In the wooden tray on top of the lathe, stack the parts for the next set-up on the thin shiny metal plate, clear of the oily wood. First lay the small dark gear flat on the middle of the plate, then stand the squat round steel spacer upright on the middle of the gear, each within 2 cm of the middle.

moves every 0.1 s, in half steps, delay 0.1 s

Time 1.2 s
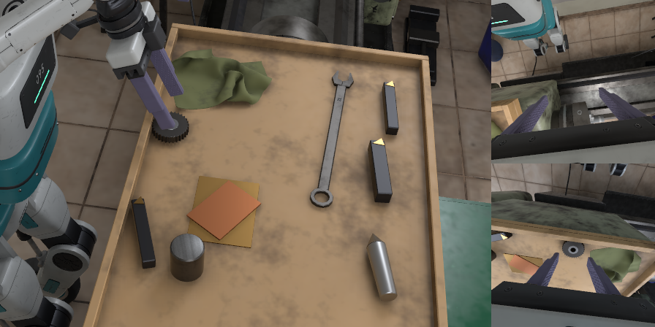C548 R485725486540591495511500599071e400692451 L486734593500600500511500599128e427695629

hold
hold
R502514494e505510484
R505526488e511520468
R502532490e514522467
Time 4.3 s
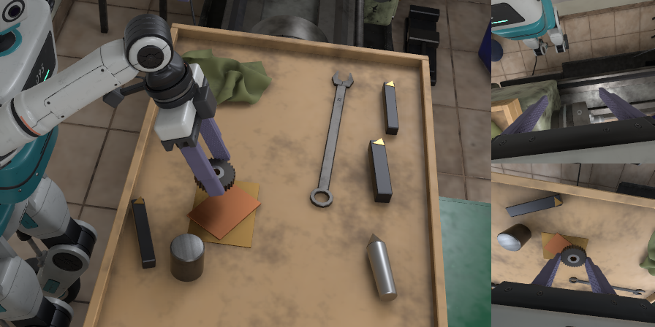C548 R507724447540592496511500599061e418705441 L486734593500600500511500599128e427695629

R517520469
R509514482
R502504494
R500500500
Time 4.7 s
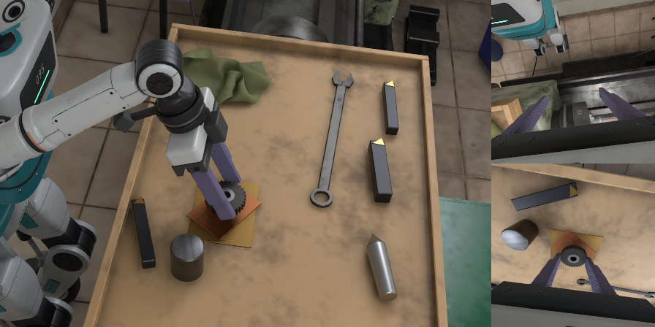C548 R510728441540591496511500599061e420708440 L486734592500600500511500599128e427695629

hold
hold
R498506500
R498516500
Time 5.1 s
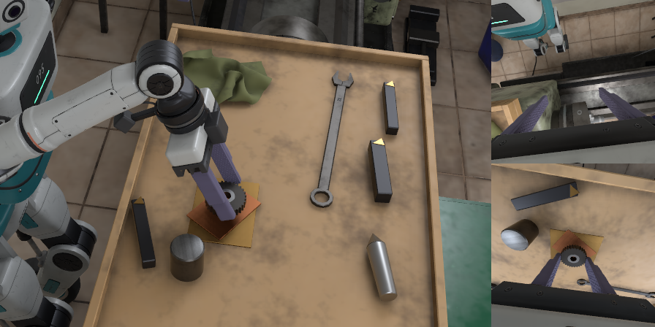C548 R510729441540591495511500599061e420708440 L486734593500600500511500599128e427695629

R498516500
R498512500
R498508502
R500506502
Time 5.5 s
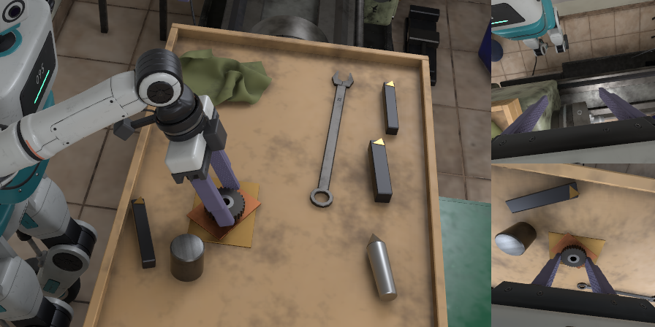C548 R510732441540591495511500599061e419709437 L486734593500600500511500599128e427695629

R500502500
R500502500500500500525
hold
hold
hold
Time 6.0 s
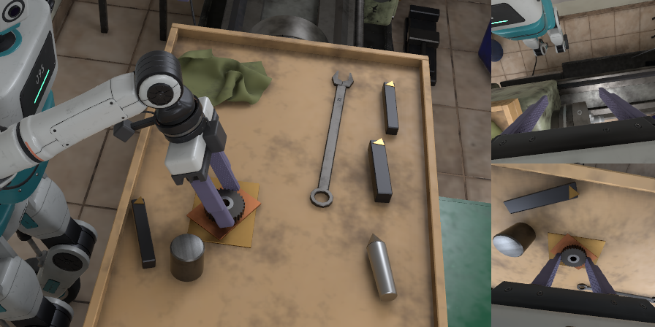C548 R510733441540591495511500599061e419710436 L486734593500600500511500599128e427695629

R500500500
hold
hold
hold
R500478500
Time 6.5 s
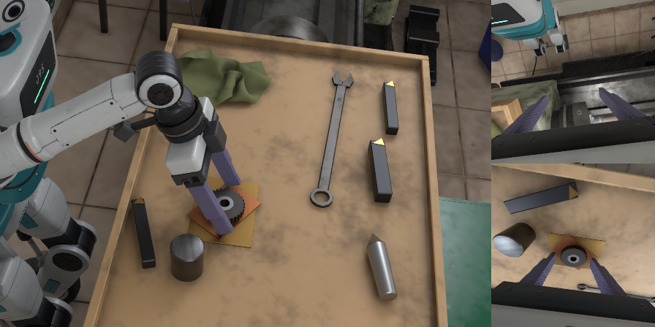C548 R510733441540591495511500599086e419710436 L486734593500600500511500599128e427695629

R500454500500502498500
R500430500500506498500
R496418492498508496497
R482440463496516492500
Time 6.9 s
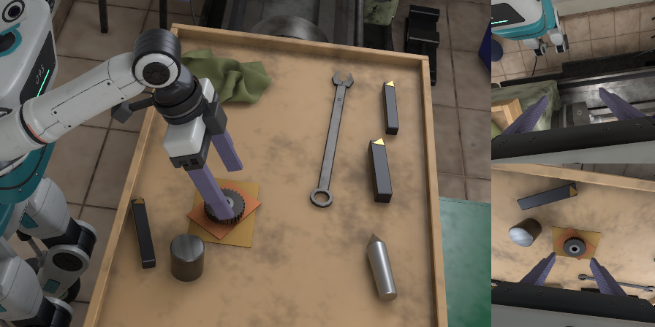C548 R510721441541591495514500599086e422707443 L486734593500600500511500599128e427695629

R463470428497524488500
R454490412497524488500
R454500416498520490495
R463508432498516492500
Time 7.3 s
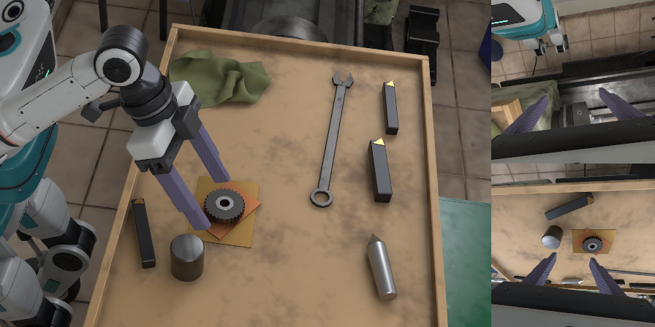C548 R502715425547587485530500596078e415705439 L485733592500600500511500599128e427695629

R470512447498512494500
R478512459
R483510469500502500500
R491506486500502500500
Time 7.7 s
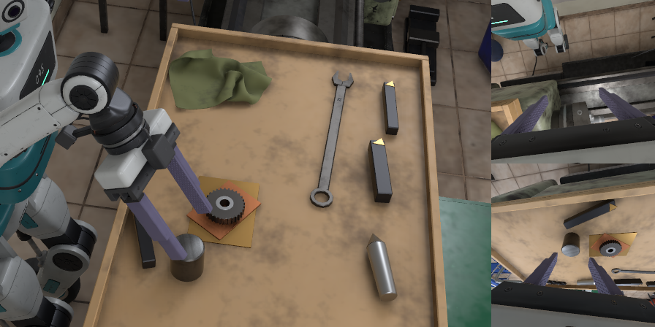C548 R496717414549585481536500593078e406709430 L486734592500600500511500599128e427695629

hold
R500500500
hold
R502504500
R504520498
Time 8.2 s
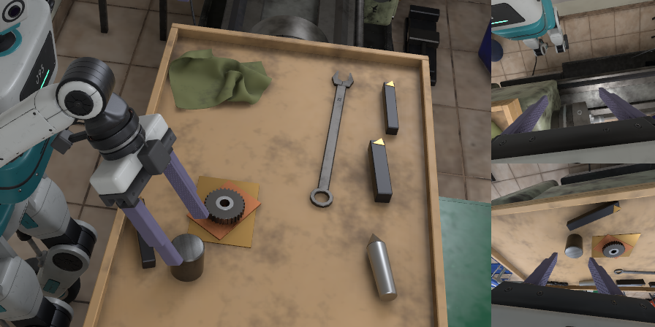C548 R495718413549585481537500593078e405710429 L486734593500600500511500599128e427695629

R508538496
R508550494e495532470
R506550496e497538468
R504538498
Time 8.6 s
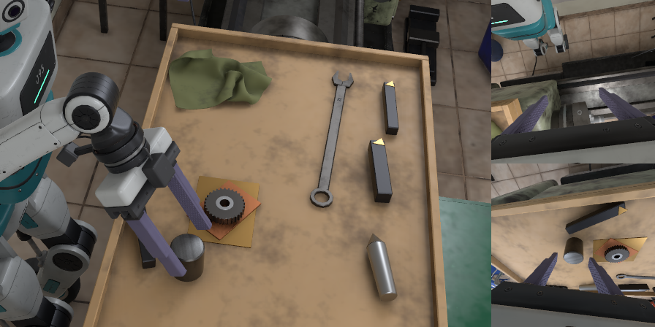C548 R496725412549585480537500593078e404714425 L486734593500600500511500599128e427695629

R502526500
R500514502
hold
hold
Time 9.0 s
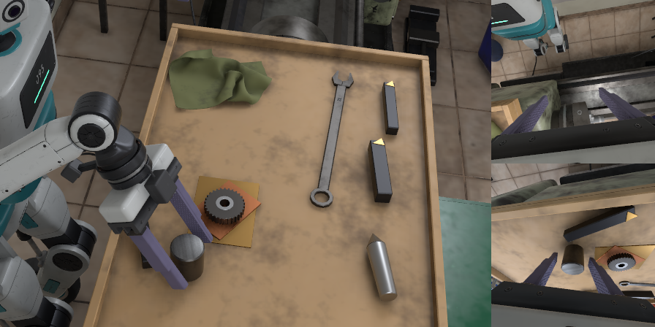C548 R497731412549585481537500593078e403718421 L486734593500600500511500599128e427695629

R500500500500500500460
R500500500500500500460
R500500500500500500460
hold
R500500500500500500471
hold
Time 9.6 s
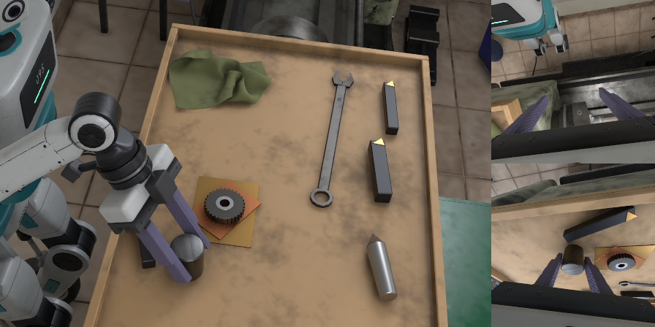C548 R497731412549585481537500593049e403718421 L486734593500600500511500599128e427695629

R500498500
R500484500
R500466502
R504440510
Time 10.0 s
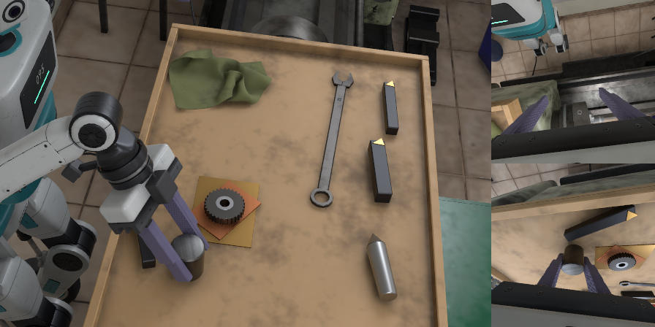C548 R497730412549585481537500593049e404718421 L486734592500600500511500599128e427695629

R507424526
R522444555
R535476576
R538494580
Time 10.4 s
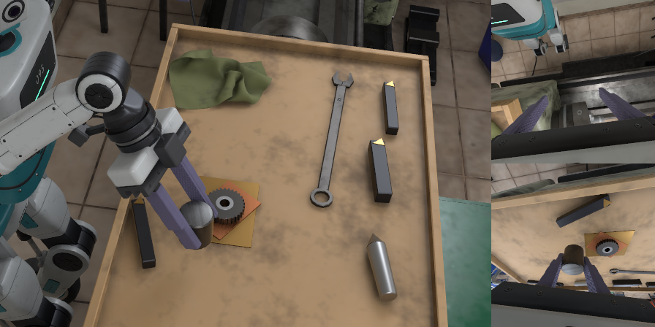C548 R501719420549585481537500593049e410711430 L486734593500600500511500599128e427695629

R535496574
R527500563
R522504553
R514508539e505494512
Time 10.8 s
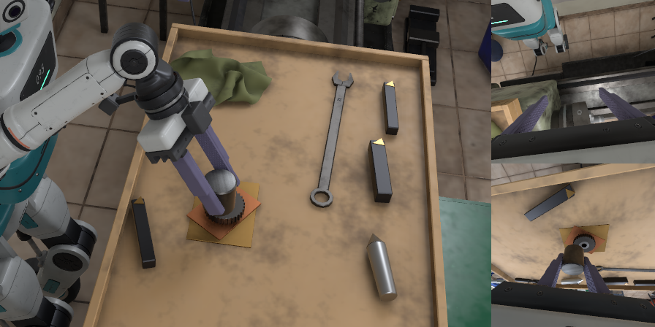C548 R508720435549585480537500593049e416708436 L486734593500600500511500599128e427695629

R509508526
R503502514
hold
hold
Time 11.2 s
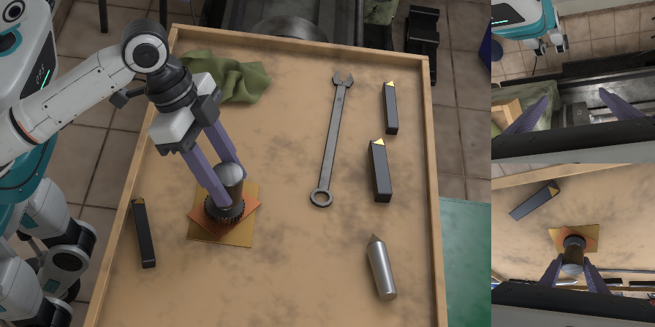C548 R510722440549585481537500593049e417707438 L486734592500600500511500599128e427695629

hold
hold
hold
R496494500
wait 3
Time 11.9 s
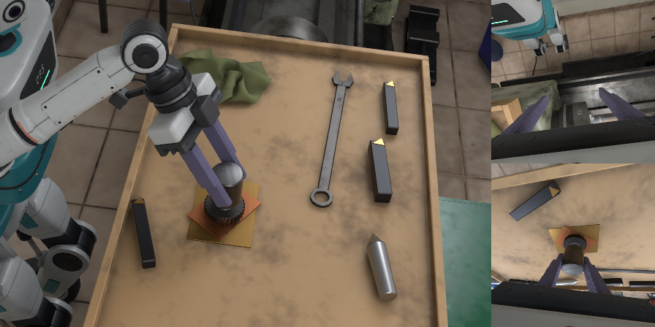C548 R510722440549585481537500593049e417707438 L486734592500600500511500599128e427695629

R498502502
R498512502
R498514502
R498510502
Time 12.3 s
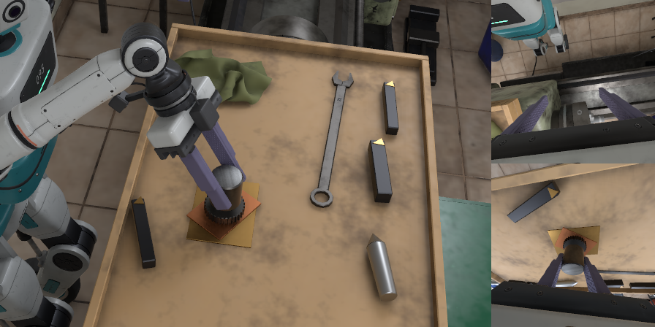C548 R510724440549585481537500593049e417708437 L486734592500600500511500599128e427695629

R498506502
R498502502
hold
hold
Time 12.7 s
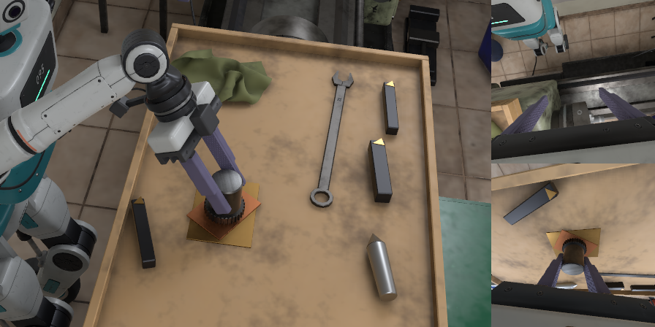C548 R510726440549585481537500593049e416709435 L486734592500600500511500599128e427695629

R498500500500500500529
hold
hold
hold
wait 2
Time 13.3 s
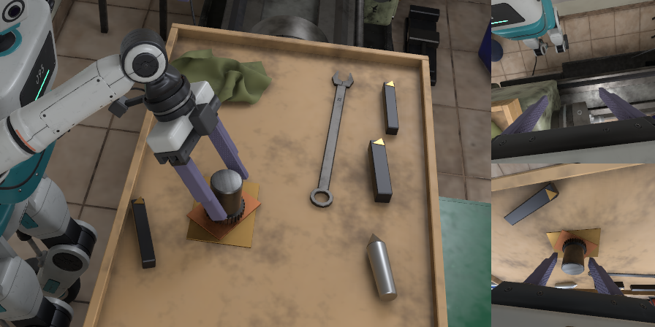C548 R510726440549585481537500593078e416709435 L486734593500600500511500599128e427695629

R498500502
R488484505
R476464509
R461448516
R447440524
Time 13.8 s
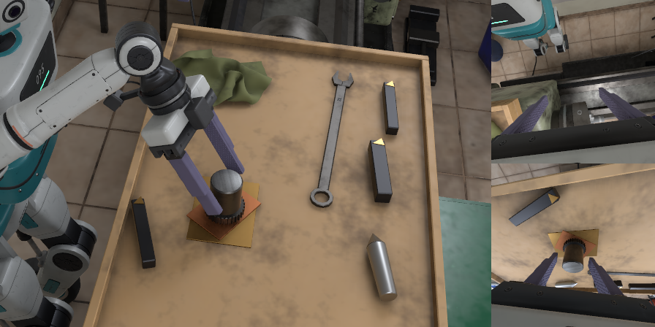C548 R507723441549585481537500593078e415708436 L486734593500600500511500599128e427695629

R437442525
R435452527
R439464525e466480506
R449472520
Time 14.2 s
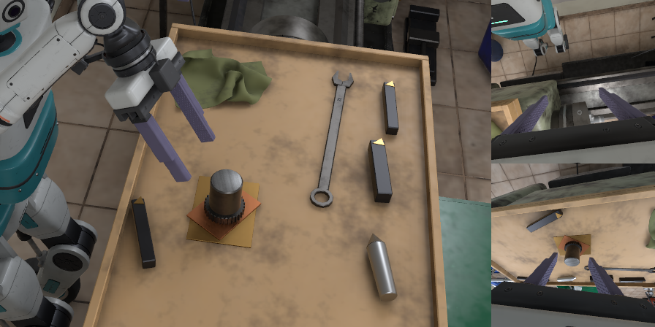C548 R494710447549585481537500593078e409703438 L486734593500600500511500599128e427695629

R459480514
R471486513
R486494505
hold
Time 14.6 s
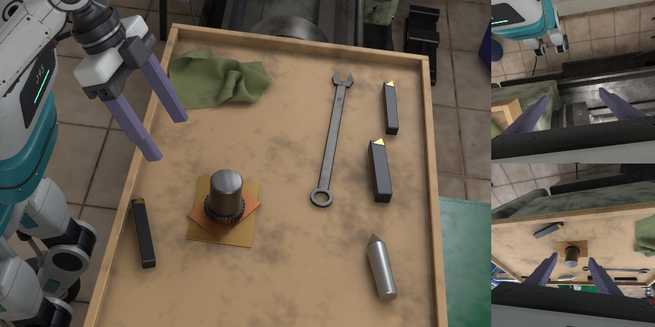C548 R485706450549585481537500593078e404701438 L486734593500600500511500599128e427695629

R500500500
hold
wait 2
R502500500
R504502500
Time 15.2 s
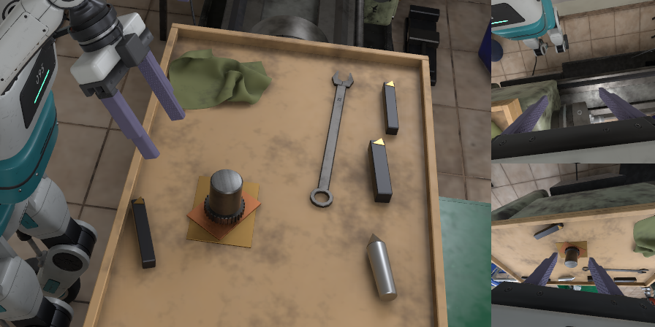C548 R484705450549585481537500593078e404701439 L486734593500600500511500599128e427695629

hold
hold
hold
hold
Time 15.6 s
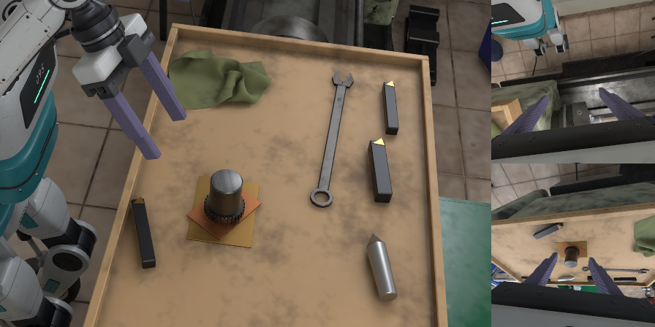C548 R485706450549585481537500593078e404701439 L486734593500600500511500599128e427695629

hold
hold
hold
hold
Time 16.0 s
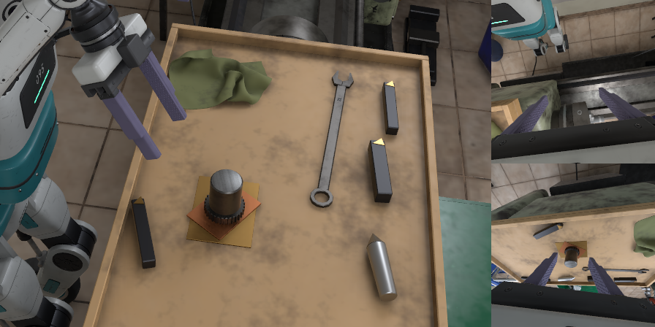C548 R485706450549585481537500593078e404701439 L486734593500600500511500599128e427695629

hold
hold
hold
hold
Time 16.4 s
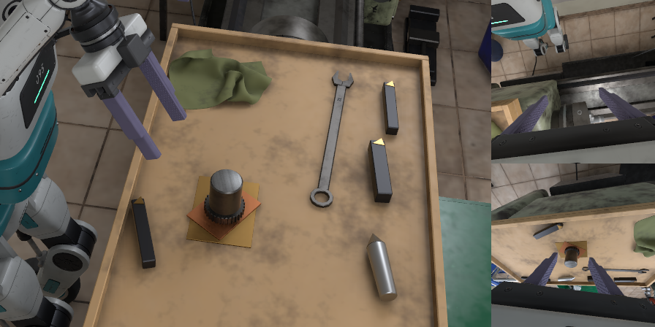C548 R485706450549585481537500593078e404701439 L486734593500600500511500599128e427695629

done
